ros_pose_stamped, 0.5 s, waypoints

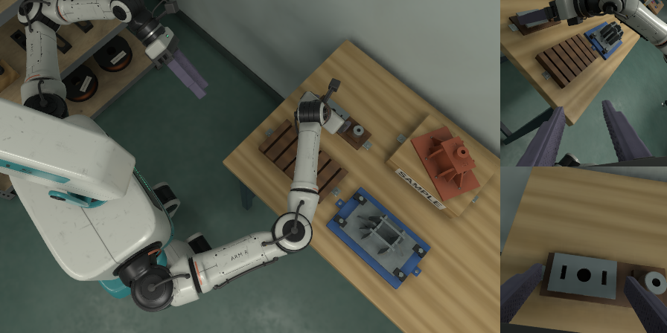R 711 -91 46, 53 10 -84, 17 -98 0, 116. L 400 121 225, 19 -78 -60, -42 -62 66, 53. Base. Camera 225 -338 1155, 16 22 -96, 81 -59 0
right_pose: {position: {x: 0.7110, y: -0.0913, z: 0.0464}, orientation: {x: -0.956, y: -0.083, z: -0.281, w: 0.026}}
right_gripper: {position: 0.1161}
left_pose: {position: {x: 0.4001, y: 0.1211, z: 0.2248}, orientation: {x: 0.881, y: -0.157, z: 0.180, w: 0.409}}
left_gripper: {position: 0.0529}
base: {forward: 0.0000, left: 0.0000, turn_left: 0.000}

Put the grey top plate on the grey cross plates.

right_pose: {position: {x: 0.7194, y: -0.0897, z: 0.0336}, orientation: {x: -0.955, y: -0.083, z: -0.282, w: 0.026}}
left_pose: {position: {x: 0.4001, y: 0.1213, z: 0.2255}, orientation: {x: 0.880, y: -0.157, z: 0.181, w: 0.409}}
